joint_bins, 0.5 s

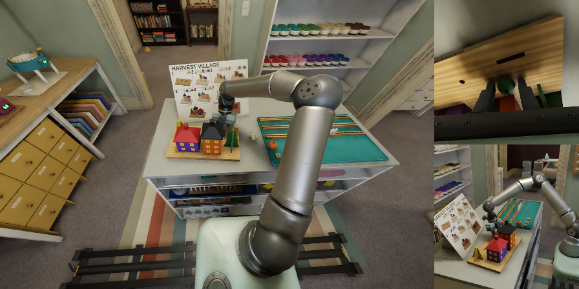R joints 27 45 53 93 -22 74 51, 515 108 36, -32 12 -94, -34 -94 0, 38. Torso joints 485. Base. Head -2 51. Camera 8 148 590, 62 -2 -78, -3 -100 0

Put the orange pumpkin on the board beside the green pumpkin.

145 106 142 120 141 155 120 147 128 128 128 128 128 128
